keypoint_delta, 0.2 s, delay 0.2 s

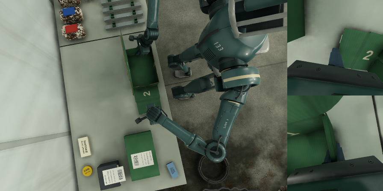R -41 980 422, -40 92 -8, -20 0 98, 9. L 47 976 31, -2 100 4, -20 -5 98, 0. Base. Camera 1822, 0 99 14, 100 0 0

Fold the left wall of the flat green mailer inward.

R500508501499500503501500494 L507451492472474581475496559 B500500500
